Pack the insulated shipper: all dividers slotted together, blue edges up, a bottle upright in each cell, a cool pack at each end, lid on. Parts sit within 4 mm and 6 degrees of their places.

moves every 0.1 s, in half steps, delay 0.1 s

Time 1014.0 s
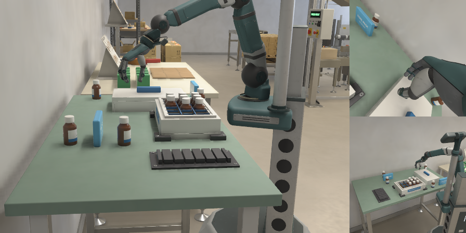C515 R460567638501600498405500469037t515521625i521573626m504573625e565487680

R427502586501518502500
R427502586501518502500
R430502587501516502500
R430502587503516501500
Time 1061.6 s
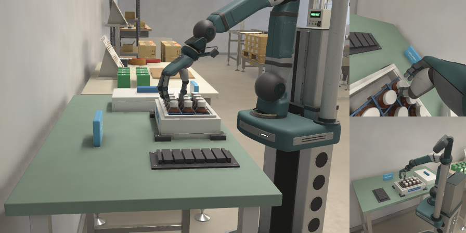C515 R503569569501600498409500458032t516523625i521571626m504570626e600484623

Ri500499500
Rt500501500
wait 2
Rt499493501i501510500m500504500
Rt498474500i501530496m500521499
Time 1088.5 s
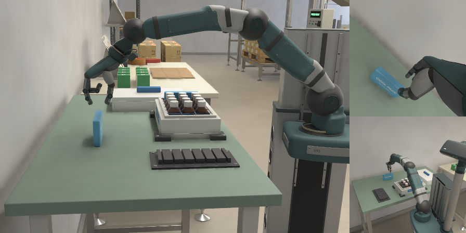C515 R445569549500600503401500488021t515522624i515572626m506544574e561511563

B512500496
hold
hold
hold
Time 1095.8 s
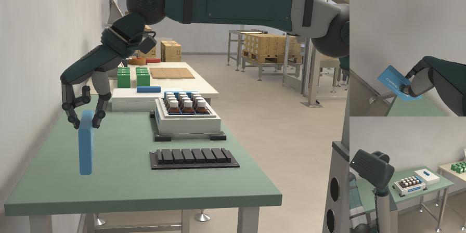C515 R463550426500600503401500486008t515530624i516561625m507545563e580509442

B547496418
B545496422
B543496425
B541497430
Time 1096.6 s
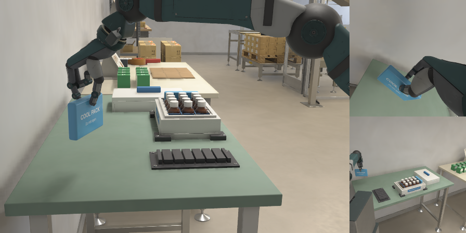C515 R454550470501600502404500529008t515530624i516561625m507545563e567509436

R502498499 B519499467
B513499478
R500498500 B508499486
R499498498
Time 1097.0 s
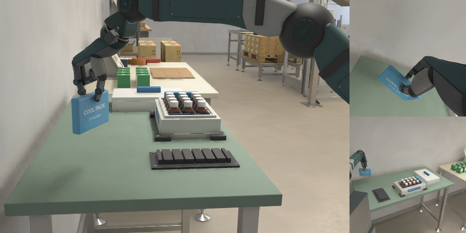C515 R455550479501600502407500538008t515530624i516561625m507545563e563509435

B501499498
B501499497
B502499495
B503499494
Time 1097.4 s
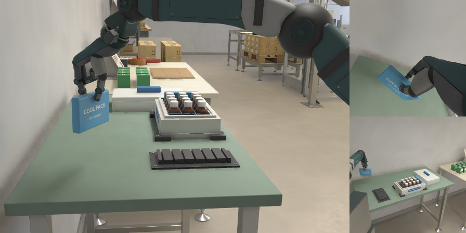C515 R455550480501600502408500539008t515530624i516561625m507545563e562509435

B504499493
B505499492
B506499490
B506499489
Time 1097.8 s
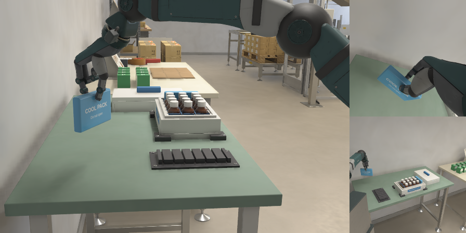C515 R455550482501600502409500541008t515530624i516561625m507545563e562509435

B507499489
B508499488
B508499487
B508499486
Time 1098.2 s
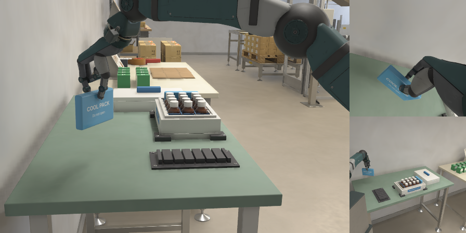C515 R456550486501600502410500544008t515530624i516561625m507545563e561509435

B509499485
B510499484
B510499484
B510499484
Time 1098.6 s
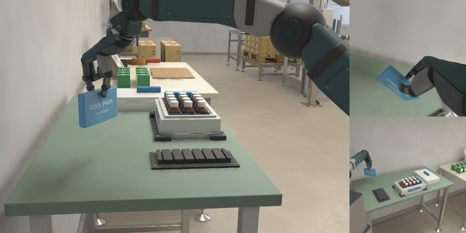C515 R457550492501600502413500549008t515530624i516561625m507545563e559509435

B510499484
B510499483
B510499483
B510499483
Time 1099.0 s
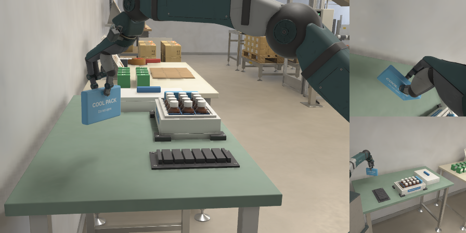C515 R458550497501600502415500553008t515530624i516561625m507545563e557509435

B510499484
B510499484
B509499485
B508499486
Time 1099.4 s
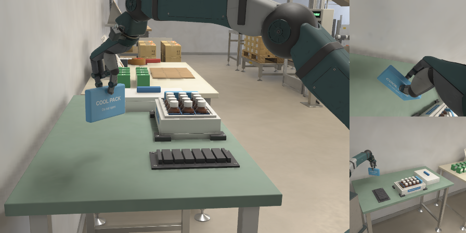C515 R460550502501600502418500558008t515530624i516561625m507545563e555509435

B508499486
B508499486
B508499487
B507499489
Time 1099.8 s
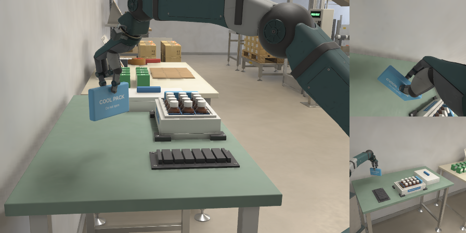C515 R461550506501600502421500561008t515530624i516561625m507545563e554509435

B506499490
B505499491
B504499492
B503499493
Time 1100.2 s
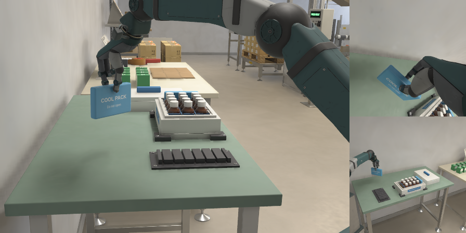C515 R462550509502600502422500563008t515530624i516561625m507545563e552509435

B502499494
B502499495
hold
hold
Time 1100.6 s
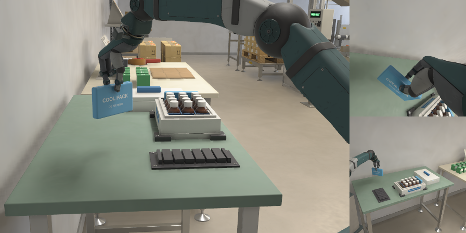C515 R463550510502600502423500564008t515530624i516561625m507545563e552509435

hold
B500500500
hold
hold
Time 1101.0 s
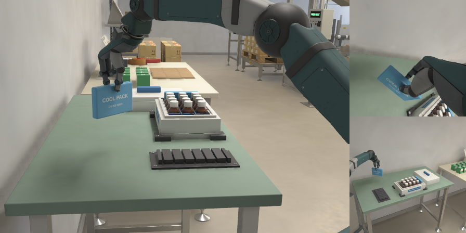C515 R462550510502600502423500564008t515530624i516561625m507545563e552509435

hold
hold
hold
hold
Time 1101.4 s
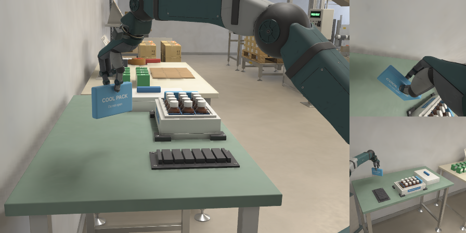C515 R462550510502600502423500564008t515530624i516561625m507545563e552509435

hold
hold
hold
hold
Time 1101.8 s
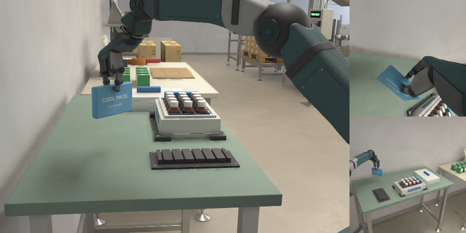C515 R463550510502600502423500564008t515530624i516561625m507545563e552509435

hold
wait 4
B500500506
B500500520
R499498498 B500500534
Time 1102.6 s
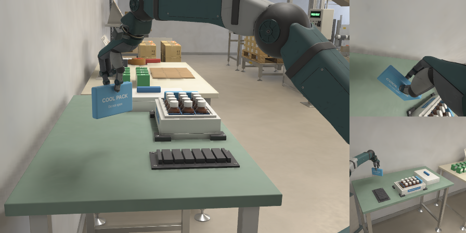C515 R462550509502600502423500564008t515530624i516561625m507545563e552509435

B500500539
R502498499 B503500535
B509500523
R499498498 B521500511
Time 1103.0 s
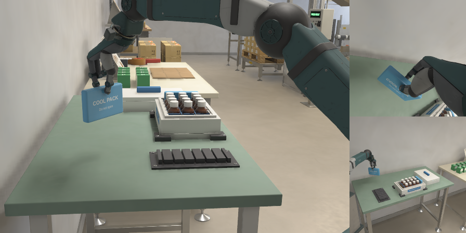C515 R457550501501600502419500559008t515530624i516561625m507545563e551509432

R498500501 B535500504
R498500501 B549501502
B558501505
B554501497
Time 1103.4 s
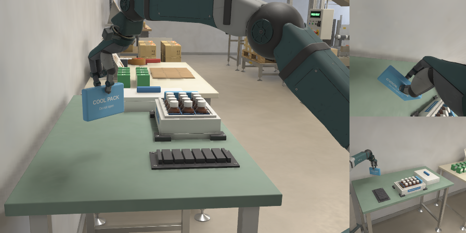C515 R455550502501600501422500563008t515530624i516561625m507545563e545509428

B535500483
B515500486
B502500489
B500500486
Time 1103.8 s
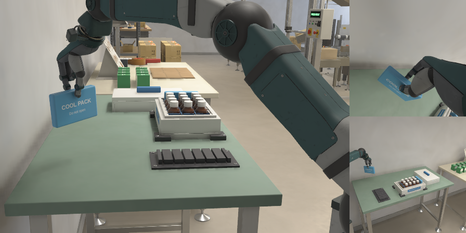C515 R442550491502600502423500564008t515530624i516561625m507545563e532509417

B505500476
R500498500 B510500465
B515500455
R503498501 B519499446
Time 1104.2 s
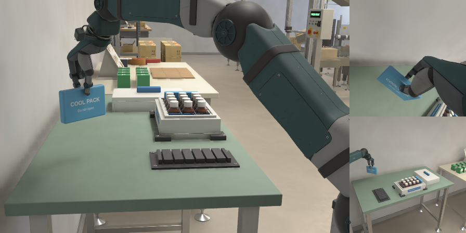C515 R447550499502600502427500568008t515530624i516561625m507545563e532509419

B523499437
R500500500 B525499431
R500498500 B527498427
R501498502 B528498422
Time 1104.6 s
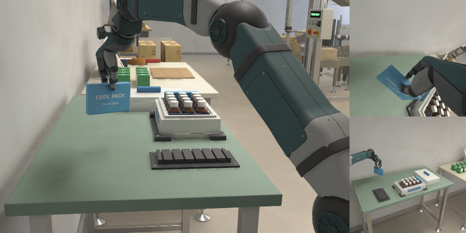C515 R462550518502600502440500580008t515530624i516561625m507545563e531509424

B529498420
B529498420
B529498421
B528498423
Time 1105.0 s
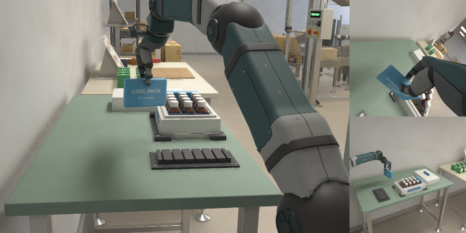C515 R485550538502600501461500592008t515530624i516561625m507545563e531509430

B527498427
B525498433
B522498441
B518499450
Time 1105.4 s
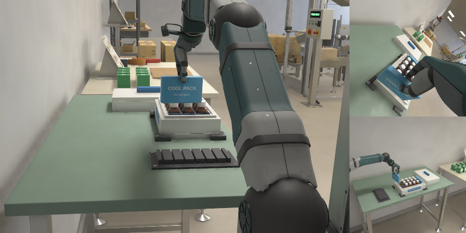C515 R511550551503600500482500598008t515530624i516561625m507545563e532509436

R502498499 B515499459
R499498498 B512499469
B508499480
R499498498 B504499491
